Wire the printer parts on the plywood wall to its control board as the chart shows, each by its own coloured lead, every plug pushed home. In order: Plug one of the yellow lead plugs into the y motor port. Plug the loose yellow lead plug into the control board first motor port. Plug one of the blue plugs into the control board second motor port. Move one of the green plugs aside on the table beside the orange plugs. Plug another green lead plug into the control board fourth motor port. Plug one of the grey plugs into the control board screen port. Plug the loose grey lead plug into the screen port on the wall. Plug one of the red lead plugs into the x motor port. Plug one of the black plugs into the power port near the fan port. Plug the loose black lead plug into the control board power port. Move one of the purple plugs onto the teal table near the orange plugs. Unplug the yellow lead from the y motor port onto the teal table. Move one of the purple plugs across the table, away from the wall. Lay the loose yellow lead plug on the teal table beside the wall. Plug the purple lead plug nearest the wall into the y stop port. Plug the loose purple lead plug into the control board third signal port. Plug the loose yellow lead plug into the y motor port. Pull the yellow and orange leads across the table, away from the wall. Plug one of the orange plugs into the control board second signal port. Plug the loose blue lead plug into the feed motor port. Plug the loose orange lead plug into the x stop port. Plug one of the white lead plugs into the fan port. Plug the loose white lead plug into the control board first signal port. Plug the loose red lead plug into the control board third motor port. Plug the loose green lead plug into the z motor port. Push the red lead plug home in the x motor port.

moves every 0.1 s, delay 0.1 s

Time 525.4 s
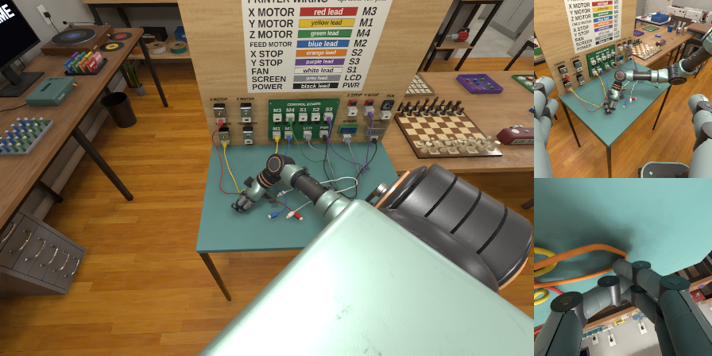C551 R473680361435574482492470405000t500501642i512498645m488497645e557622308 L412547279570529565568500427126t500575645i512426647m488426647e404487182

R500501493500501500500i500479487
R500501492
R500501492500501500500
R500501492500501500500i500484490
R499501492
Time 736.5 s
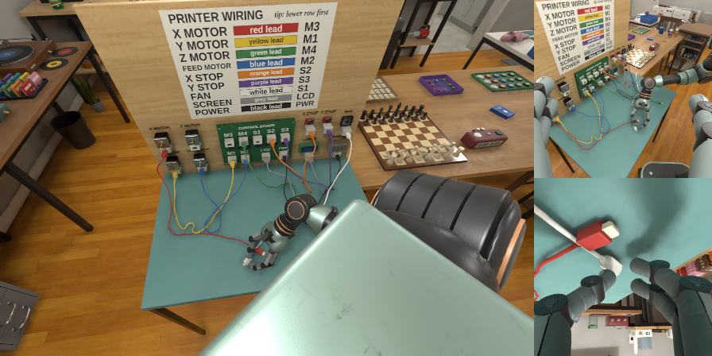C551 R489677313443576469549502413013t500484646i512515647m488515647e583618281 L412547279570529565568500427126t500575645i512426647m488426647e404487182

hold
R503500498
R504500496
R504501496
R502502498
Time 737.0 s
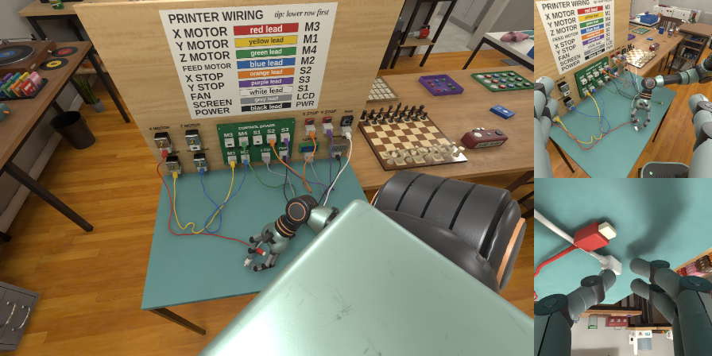C551 R490677312443576469549502413013t500484646i512515647m488515647e584617281 L412547279570529565568500427126t500575645i512426647m488426647e404487182

R499502500
R497501502
R496501503t500499500
R496502503
R497502503t500497501
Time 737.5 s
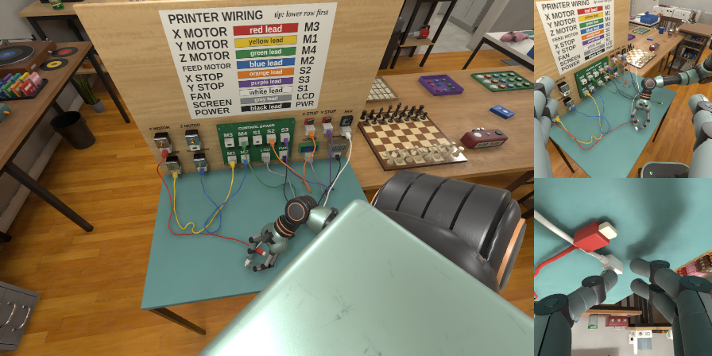C551 R489678313443576469549502413011t500486645i512515647m488515647e582618281 L412547279570529565568500427126t500575645i512426647m488426647e404487182

R497503503
R498503502t500497501
R498503501
R498502502
hold
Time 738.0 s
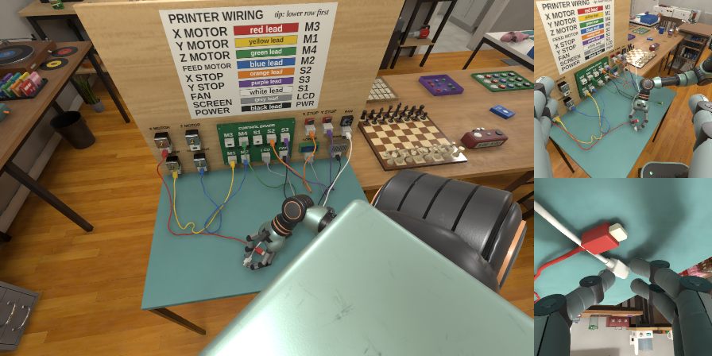C551 R487679314443576469549502413014t500483645i512515647m488515647e580620281 L412547279570529565568500427126t500575645i512426647m488426647e404487182

R500501501
hold
hold
R501500499t500501500
hold
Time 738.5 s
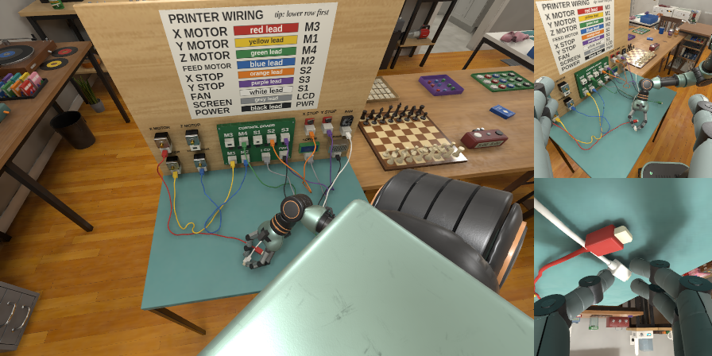C551 R487679315443576469549502413015t500483646i512515647m488515647e579620281 L412547279570529565568500427126t500575645i512426647m488426647e404487182

R499500500498500498500
R498501502495500495500
R498501503494500493500t500501500
R498501503494500492500
R498501503495500493500
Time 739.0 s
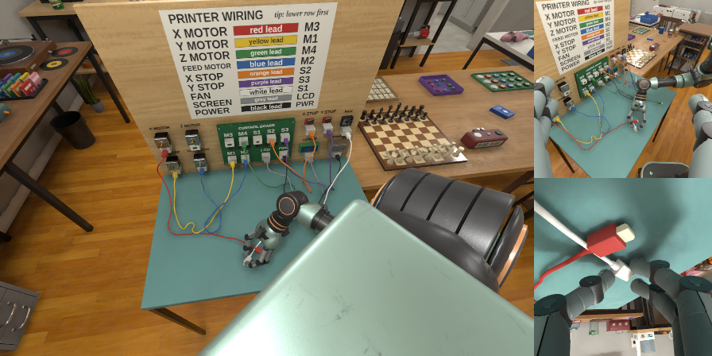C551 R486680316448578465549494413014t500484646i512515647m488515647e575622283 L412547279570529565568500427126t500575645i512426647m488426647e404487182

R498501502495500494500
R498500501497500495500i500499500
R499500501498500497500
Ri500498500
hold
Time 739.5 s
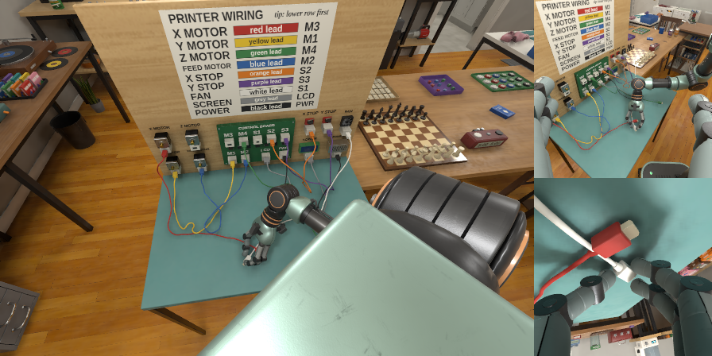C551 R485680316456580459548483414014t500484646i512516647m488515647e568625285 L412547279570529565568500427126t500575645i512426647m488426647e404487182

hold
hold
Rt500501500i500497499m500499500
Rt500505500i500494500m500494500
hold
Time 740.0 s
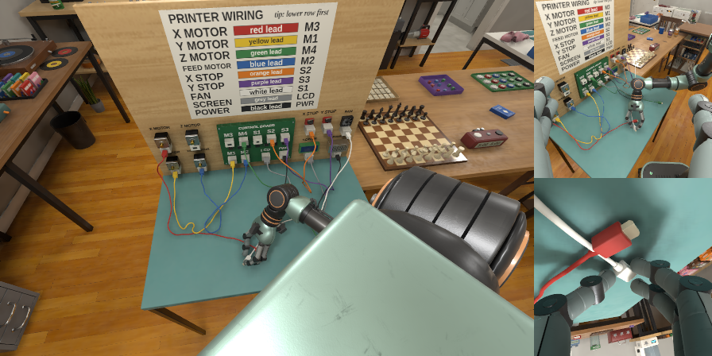C551 R485680316456580459548483414014t500484646i512515647m488515647e568625285 L412547279570529565568500427126t500575645i512426647m488426647e404487182

Rt500505500i500494500m500494500
Rt500500499i500499499m500494499
Rt500502499i500497498m500496499
Rt500514494i500487495m500491496
R500500500t500525487i500479491m500485492
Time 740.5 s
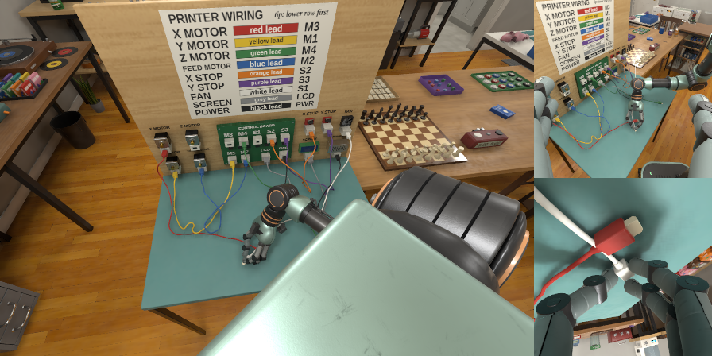C551 R485680317456580459548482414007t500487646i512514647m488507647e568625286 L412547279570529565568500427126t500575645i512426647m488426647e404487182

Rt500531481i500473487m500480489
Rt500528482i500472485m500486492
Rt500522487i500473487
Rt500524486i500470485m500489494
hold
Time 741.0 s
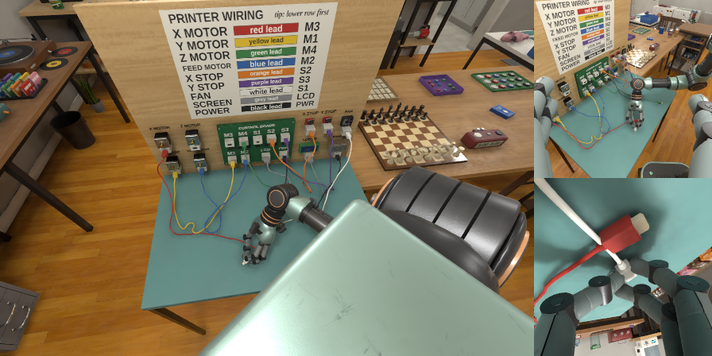C551 R485680317456580459548483414000t500493643i512514647m488498642e568625285 L412547279570529565568500427126t500575645i512426647m488426647e404487182

Rm500492495
Rm500500497
hold
hold
Rt500523486
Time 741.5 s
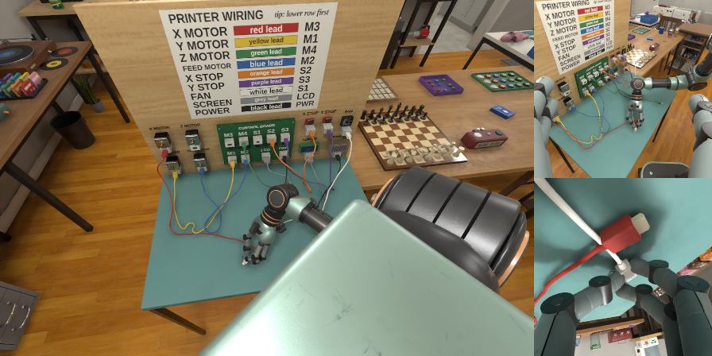C551 R485680317456580459548483414000t500493643i512514648m488500641e568625286 L412547279570529565568500427126t500575645i512426647m488426647e404487182

Ri500469484
hold
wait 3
R503490502494510496500
R505479506488520492500
R506469511484527489500
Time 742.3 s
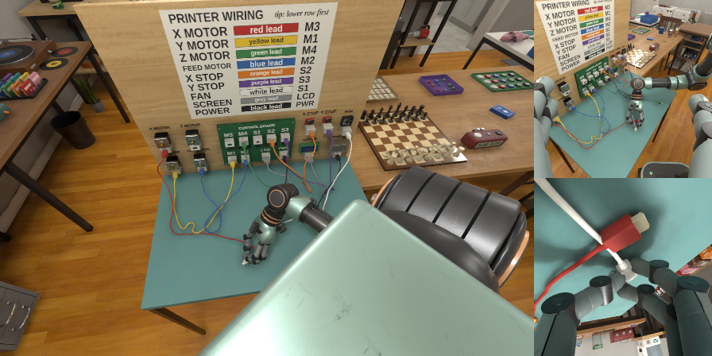C551 R486679317455579459543479412000t500494643i512515648m488501641e569624286 L412547279570529565568500427126t500575645i512426647m488426647e404487182

R508463514483529487500
R510460518485529486500
R510461519488525487500
R509466517492520489500
R507472514496515491500
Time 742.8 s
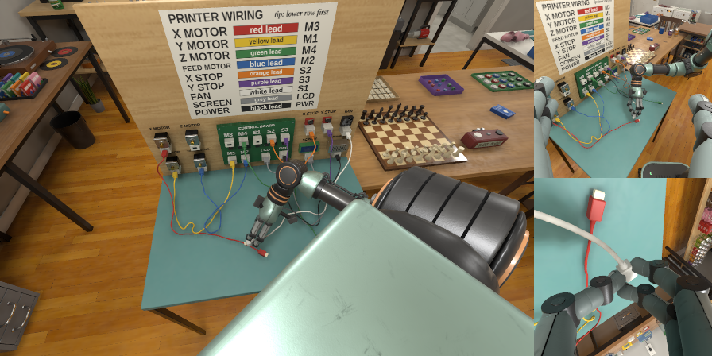C551 R489660325453579461491452413000t500494643i512515648m488501641e581615301 L412547279570529565568500427126t500575645i512426647m488426647e404487182

R504484508498508495500
R502493503499503498500
hold
hold
hold
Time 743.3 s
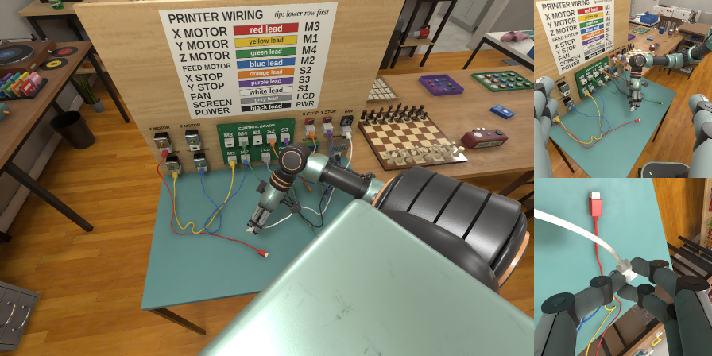C551 R491653329455582464474450418000t500494643i512515648m488501641e585608308 L412547279570529565568500427126t500575645i512426647m488426647e404487182

hold
hold
hold
hold
R502491509503504496500
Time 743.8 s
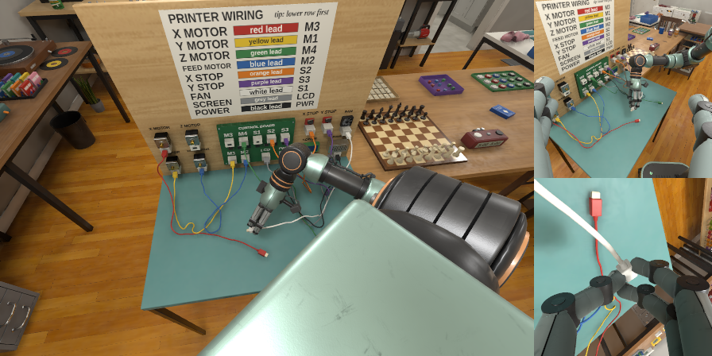C551 R491653329455582464474450418000t500494643i512515648m488501641e585608308 L412547279570529565568500427126t500575645i512426647m488426647e404487182

R503483520507508492500
R505476529510513490500
R505474533511518490500
R505475536511522491500
R505476538511525493500
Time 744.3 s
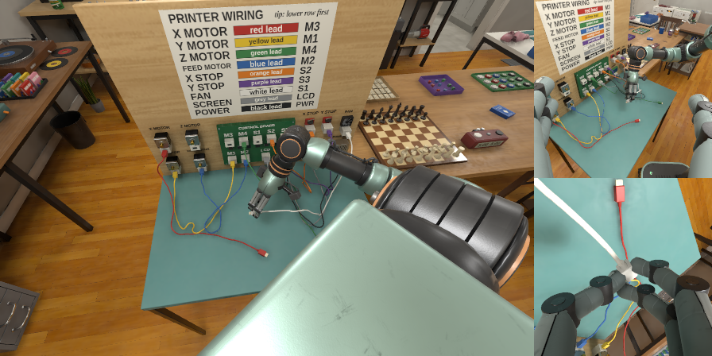C551 R493645341462591482454464419000t500494643i512515648m488501641e586602315 L412547279570529565568500427126t500575645i512426647m488426647e404487182

R504480539511528496500
R503484540510530499500
R502488543509533502500
R502494543508534506500
R502500544508535509500
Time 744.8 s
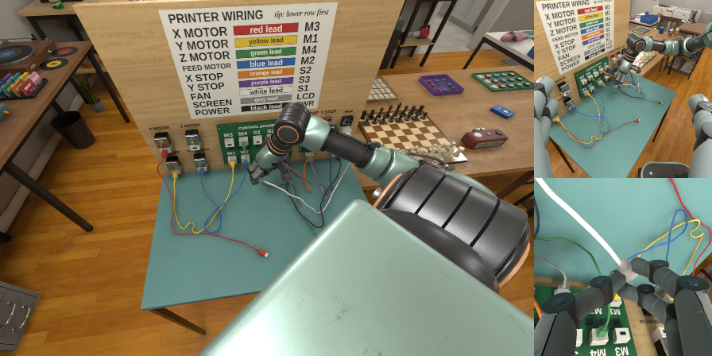C551 R495635363468593517417481448000t500494643i512515648m488501641e585598322 L412547279570529565568500427126t500575645i512426647m488426647e404487182

R502505543507534511500
R502510543506533513500
R502512541506531515500
R502511534506525513500
R501509526505520511500
